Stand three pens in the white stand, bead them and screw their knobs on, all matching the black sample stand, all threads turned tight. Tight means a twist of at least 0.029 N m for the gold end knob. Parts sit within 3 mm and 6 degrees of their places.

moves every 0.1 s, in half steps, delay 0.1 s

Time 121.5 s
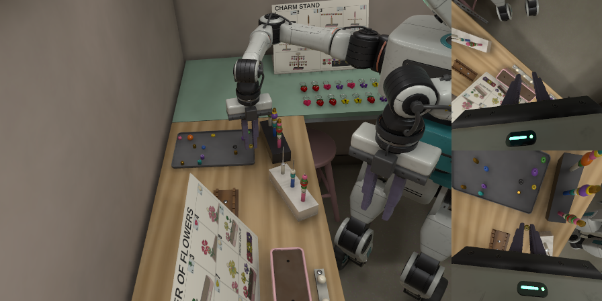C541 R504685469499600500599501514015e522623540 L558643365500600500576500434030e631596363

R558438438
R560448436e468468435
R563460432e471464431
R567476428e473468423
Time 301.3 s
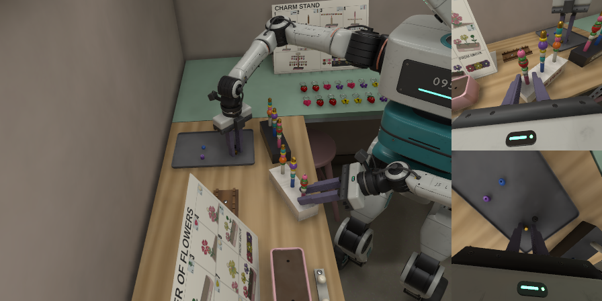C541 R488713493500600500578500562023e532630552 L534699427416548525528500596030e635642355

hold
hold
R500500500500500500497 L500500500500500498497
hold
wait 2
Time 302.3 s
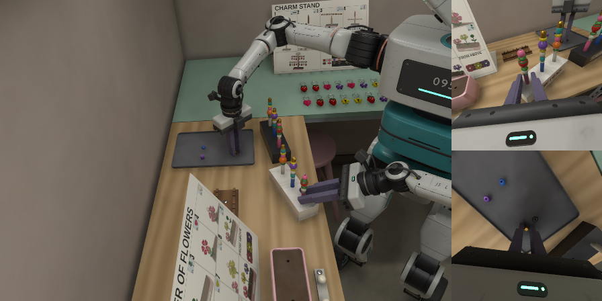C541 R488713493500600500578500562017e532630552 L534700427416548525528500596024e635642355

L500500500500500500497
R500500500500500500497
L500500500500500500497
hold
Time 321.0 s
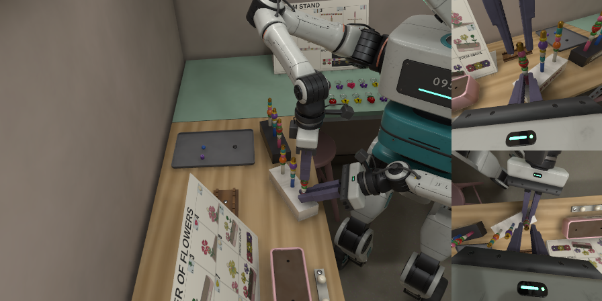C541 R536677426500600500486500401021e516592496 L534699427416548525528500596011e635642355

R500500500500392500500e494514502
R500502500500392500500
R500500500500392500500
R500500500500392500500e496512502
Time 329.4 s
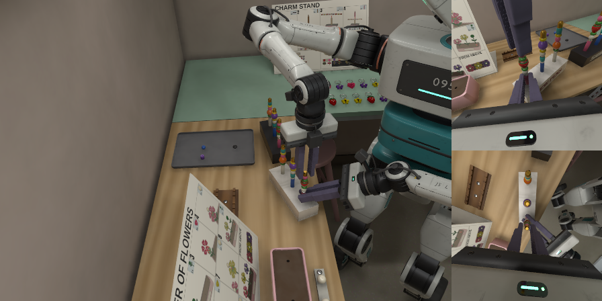C541 R536677426500600500590500544021e512601497 L534699427416548525528500596011e635642355

R500500500500392500500
R500500500500392500500e498508500
R500500500500392500500
R500500500500392500500
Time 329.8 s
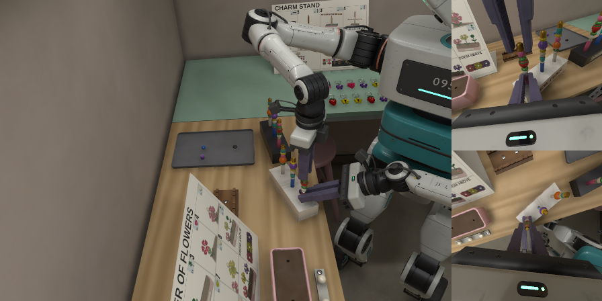C541 R536677426500600500529500596021e512603497 L534699427416548525528500596011e635642355

R500500500500392500500e498508500
R500500500502392500500
R500500500502392500500
R500502500500392500500e498508500
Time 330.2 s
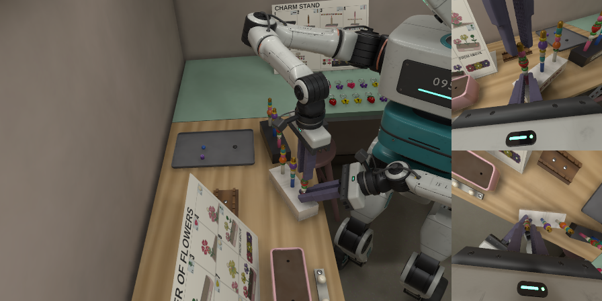C541 R536677426500600500450500586021e511606496 L534699427416548525528500596011e635642355

R500500500500392500500
R500500500500392500500
R500500500500392500500e498508500
R500500500500400500500
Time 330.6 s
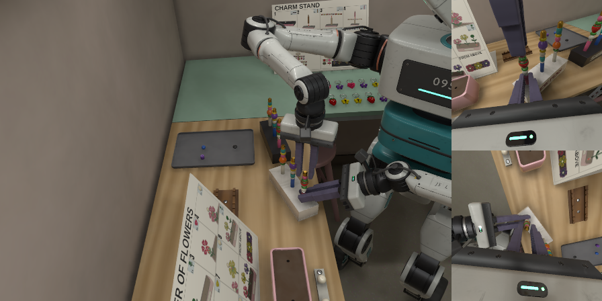C541 R536677426500600500405500532021e511607497 L534699427416548525528500596011e635642355

R500500500500438500500
hold
hold
R500500500500500500500
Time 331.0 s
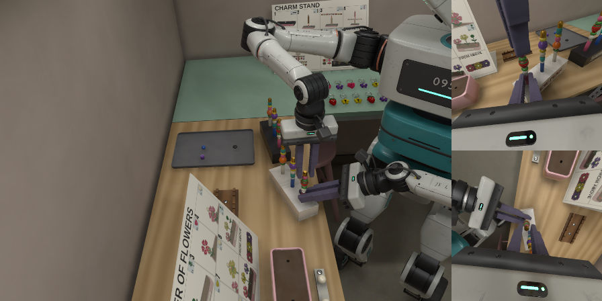C541 R536677426500600500400500495021e510608497 L534699427416548525528500596011e635642355

hold
hold
R500500500500500500479
hold
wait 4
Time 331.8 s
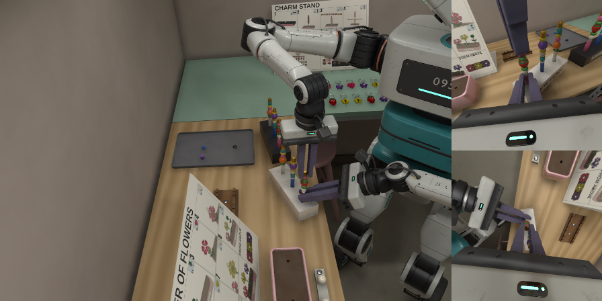C541 R536677426500600500400500494012e510608497 L534699427416548525528500596011e635642355

R500500500500508500500
R500500500500546500500
R500500500500586500500e502490502
R500500500500604500500
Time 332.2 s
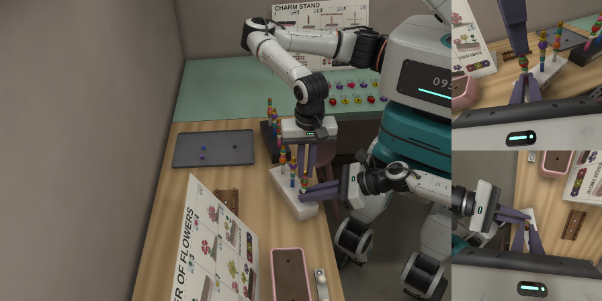C541 R536677426500600500402500519012e511607497 L534699427416548525528500596011e635642355

R500500500500608500500
R500500500500608500500e504486500
R500500500500608500500
R502500500500608500500
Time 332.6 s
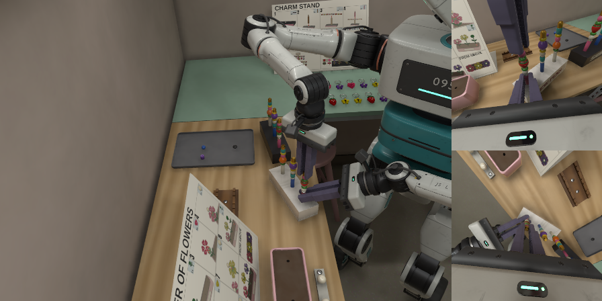C541 R536677426500600500446500584012e511605497 L534699427416548525528500596011e635642355

R502500500500608500500
R502500500500608500500e502490500
R500500498498608500500
R500500498498608500500e504486502
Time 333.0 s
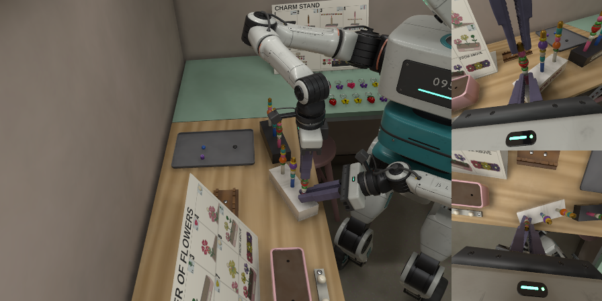C541 R536677426500600501525499597012e512603497 L534699427415547525528500596011e635643355

R500500498498608500500
R500500498498608500500
R500500498498608500500e504488500
R500500498498608500500
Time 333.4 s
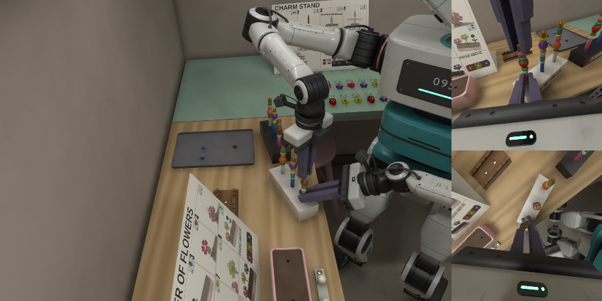C541 R536677426500600501583500556012e512601497 L534699427416547525528500596011e635643355

R500500498500608500500
R500500498500608500500e506486498
R500500498498608502500
R500500498498608502500
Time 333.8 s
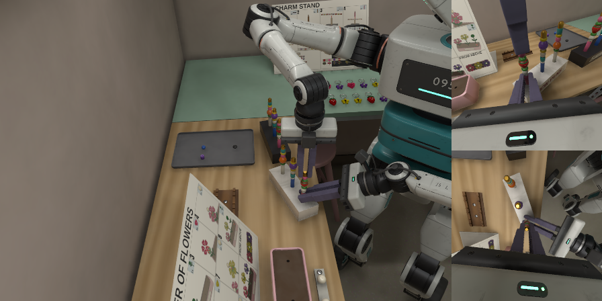C541 R536677426501600501597500477012e513599496 L534699426416548525528499596011e635642355

R498500498500608500500e506484498
R498500498500608500500
R498500498500608502500
R498500498500608502500e508480496
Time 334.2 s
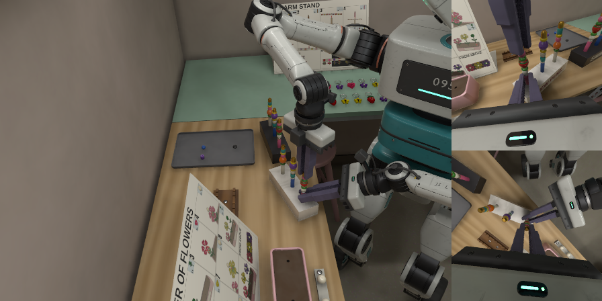C541 R536677426501600501550500413012e514595496 L534699426416548525528499596011e635642355

R498498498500608502500
R498500500500608502500
R498500500500608500500
R498500500500608500500e510480498
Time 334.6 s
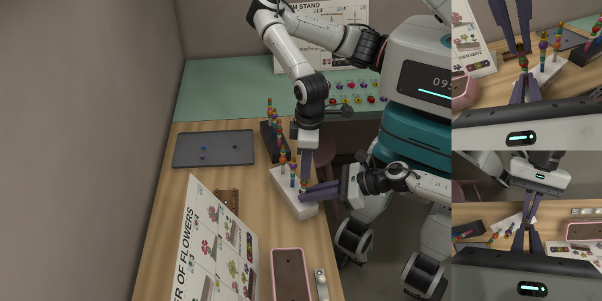C541 R536677426500600500461500408012e516591496 L534699427416548525528500596011e635642355

R498500500500600502500
R500498500500562502500
hold
hold
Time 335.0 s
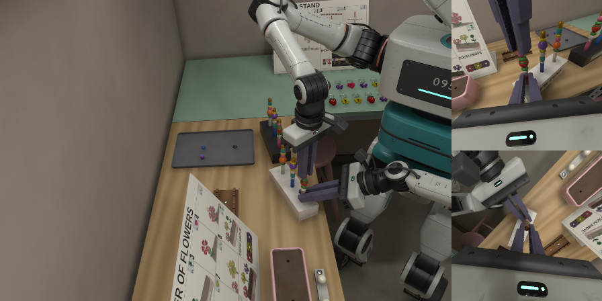C541 R536677426500600500417500444012e518588496 L534699427416548525528500596011e635642355

R498500500500500500500
R498500500500500500510
R498500500500500500509
hold
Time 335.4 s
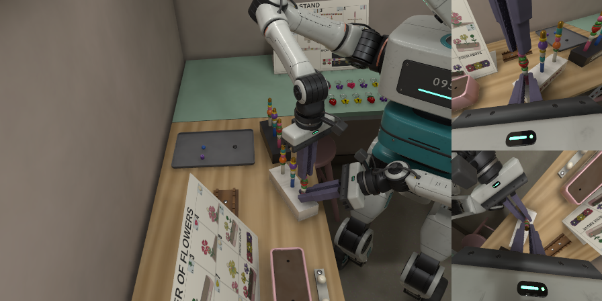C541 R536677426501600500416501445012e518588496 L534699427416548525528500596011e635642355

hold
hold
hold
R502500500500494500500
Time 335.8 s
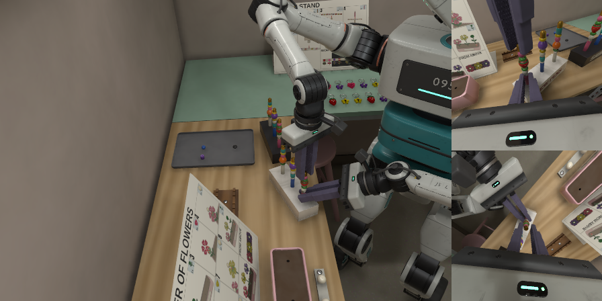C541 R536677426500600500416500445021e518588496 L534699427416548525528500596011e635642355

R502500500500456500500
R500500500500416500500
R500500500500398500500
R500500500500396500500e494512502
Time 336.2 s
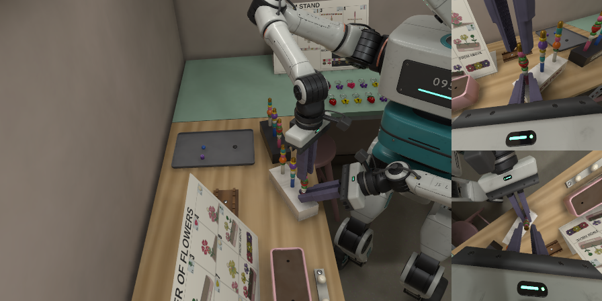C541 R536677426500600500446500416021e516592496 L534699427416548525528500596011e635642355

R500500500500396500500
R500500500500396500500
R500500500500396500500
R500500500500394500500e494512502
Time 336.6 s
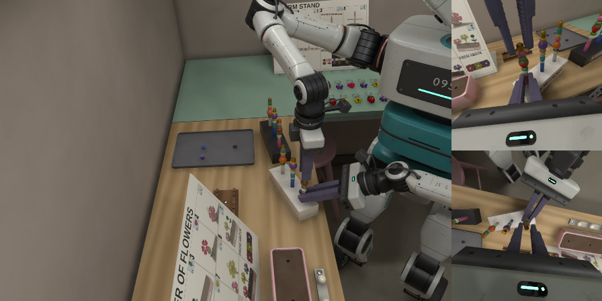C541 R536677426500600500523500403021e515595496 L534699427416548525528500596011e635642355

R500500500498394500500
R500500500500396500500
R500500500500396500500e496512500
R500502500500396500500
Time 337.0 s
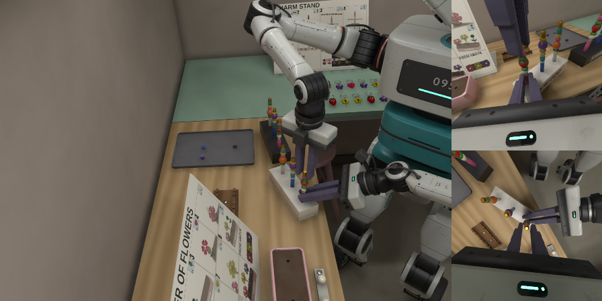C541 R536677426500600500586500449021e513598496 L534699427416548525528500596011e635642355

R500500500500396500500
R500500500500396500500e496510500
R500500500500396500500
R500500500500394498500
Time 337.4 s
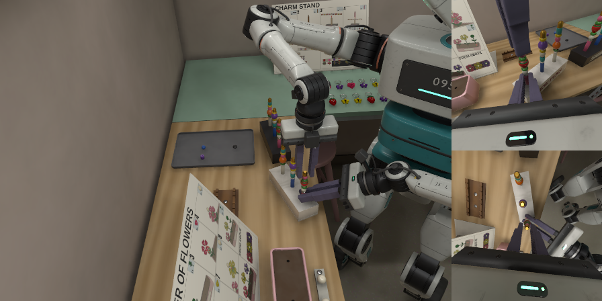C541 R536677426500600500597500525021e512600497 L534699427416548525528500596011e635642355

R500500500500394498500e498510500
R500500500500396500500
R500500500500396500500
R500500500500396500500
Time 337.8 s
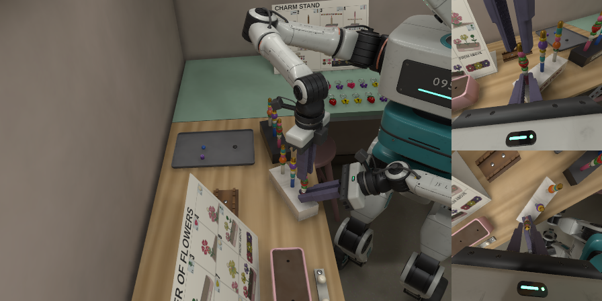C541 R536677426500600500549500587021e512603497 L534699427416548525528500596011e635642355

R500500500500396500500e498506498
R500500500500396500500
R500500500500396500500
R500502500500394500500e498508500
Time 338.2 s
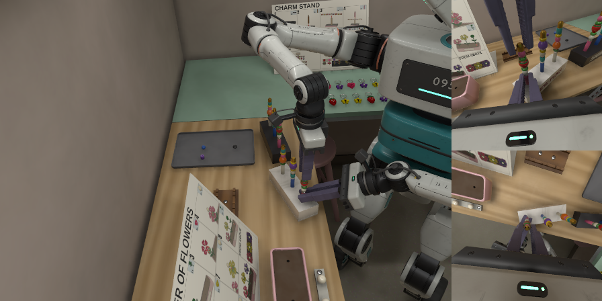C541 R536677426500600500482500598021e511605497 L534699427416548525528500596011e635642355

R500500500500394500500
R500500500500396500500
R500500500500396500500e498508500
R500500500500402502500
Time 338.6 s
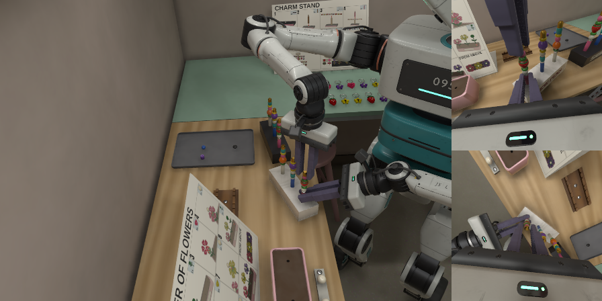C541 R536677426500600500417500556021e511607497 L534699427416548525528500596011e635642355

R500500500500440502500
R500500500500480500500
hold
hold
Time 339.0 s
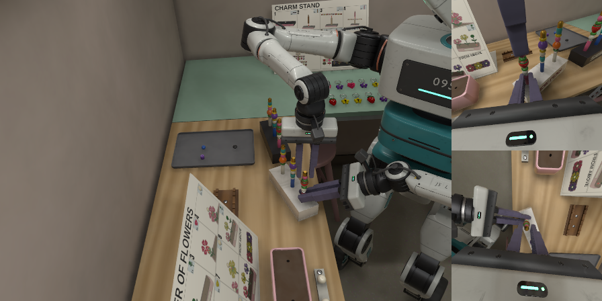C541 R536677426500600500401500512021e510608497 L534699427416548525528500596011e635642355

R500500500500500500479
hold
hold
hold
hold
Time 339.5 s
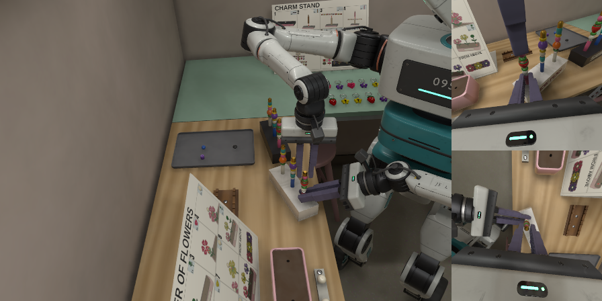C541 R536677426500600500401500512012e510608497 L534699427416548525528500596011e635642355

hold
R500500500500508500500
R500500500500546500500
R500500500500586500500e502490502
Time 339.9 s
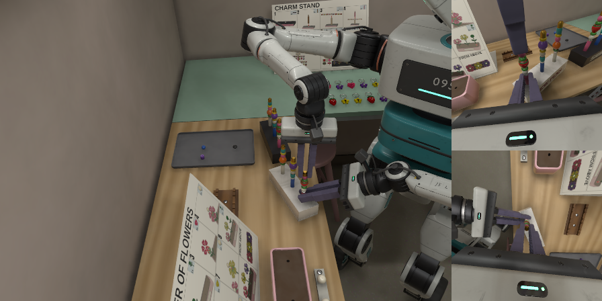C541 R536677426500600500402500519012e510608497 L534699427416548525528500596011e635642355

R500500500500604500500
R500500500500606500500e504486498
R500500500500608500500
R502500500500608500500
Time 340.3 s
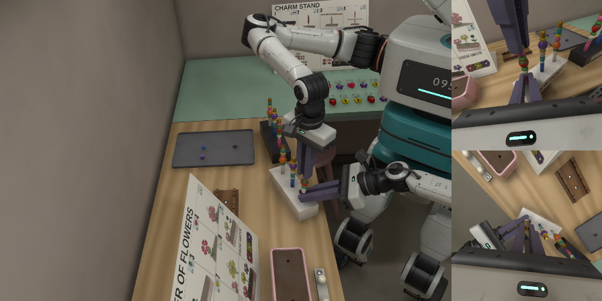C541 R536677426500600500443500582012e511606497 L534699427416548525528500596011e635642355

R502500500500606500500
R502500498498606500500e504486500
R500500498498608500500
R500500498498608500500
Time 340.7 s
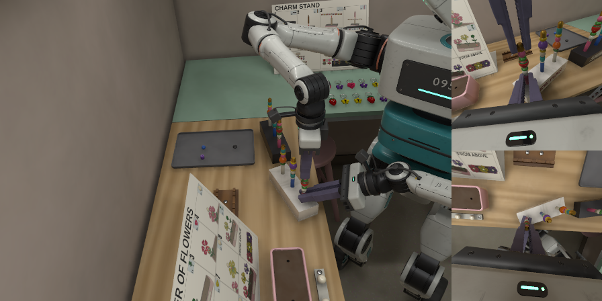C541 R536677426499600501531500595012e512603496 L534699427415547525528500596011e636643355

R500500498498608500500e504488500
R500500498498608500500
R500500498498608500500
R500500498498608500500e504488500
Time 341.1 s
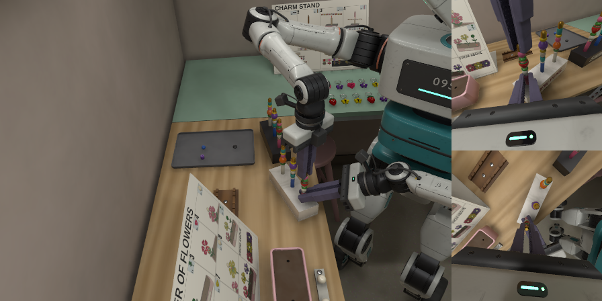C541 R536677426500600501591500542012e512601497 L534699427416547525528500596011e635643355

R500500498498608500500
R500500498498608500500
R500500498500608500500e506486498
R500500498500608502500
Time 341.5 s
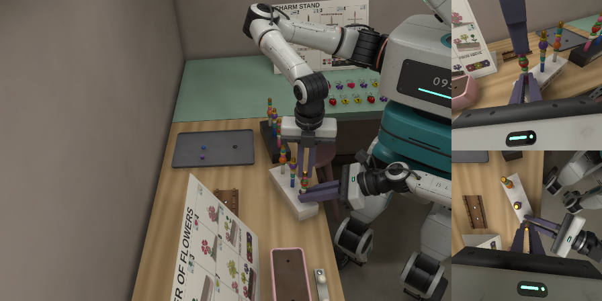C541 R536677426501600501593500462012e513598497 L534699427416548525528500596011e635642355

R500500498500608502500
R500500498498608500500e506484500
R500500500500608500500
R500500500500608500500
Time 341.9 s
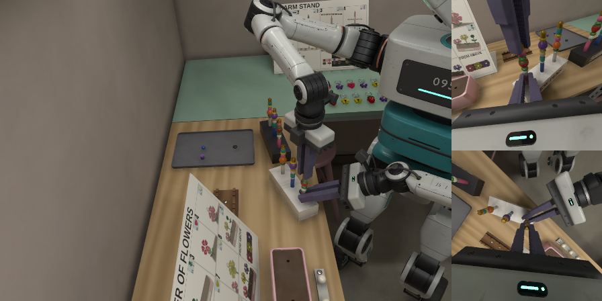C541 R536677426500600500545500411012e514596497 L534699427416548525528500596011e635642355

R500500498500608500500
R500500500500608500500e510480496
R500500498500608500500
R500500500500600500500
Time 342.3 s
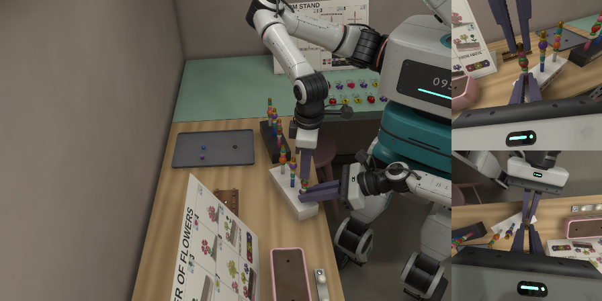C541 R536677426500600500466500406012e516592496 L534699427416548525528500596011e635642355

R500500500500564500500
hold
hold
hold
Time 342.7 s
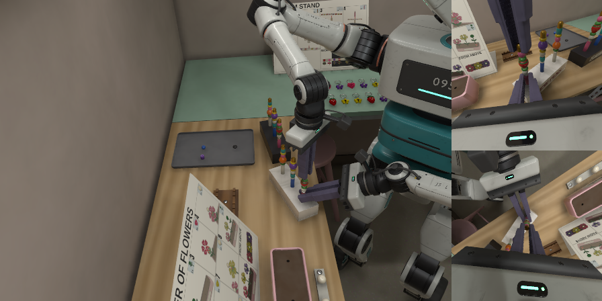C541 R536677426500600500433500426012e517590496 L534699427416548525528500596011e635642355

hold
R500500500500530500500
R500500500500554500500
R500500498500538502500
hold
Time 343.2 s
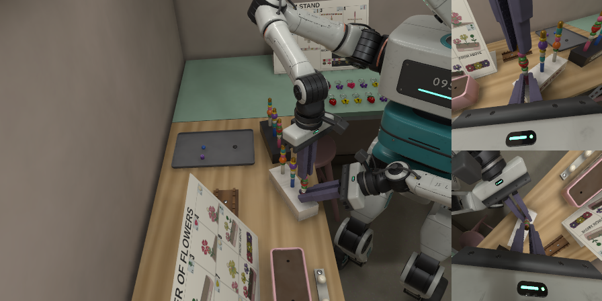C541 R536677426500600500417500445012e517589496 L534699427416548525528500596011e635642355

R500500498500502500500
R498500500
hold
hold
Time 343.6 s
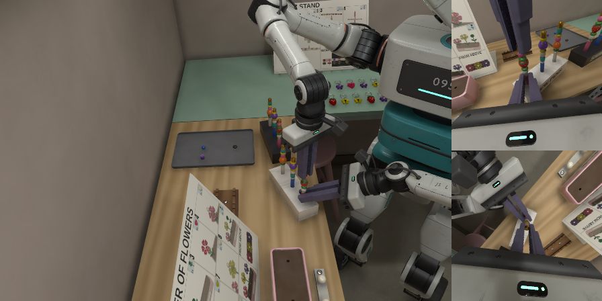C541 R536677426500600501416500445012e517589495 L534699427416548525528500596011e635642355

hold
R500500500500500500509 L500500500500500500519
hold
hold
hold
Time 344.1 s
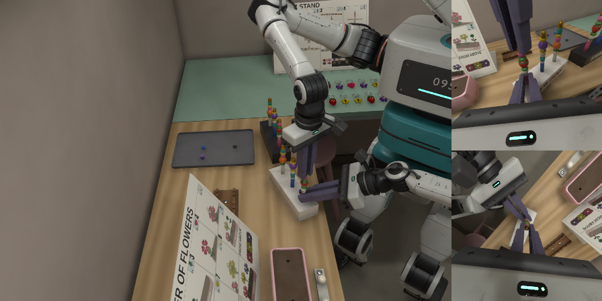C541 R536677426500600501416500445012e517589496 L534699427416548525528500596012e635642355

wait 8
R500500500500500500527 L500500500500500500510
hold
hold
hold
hold
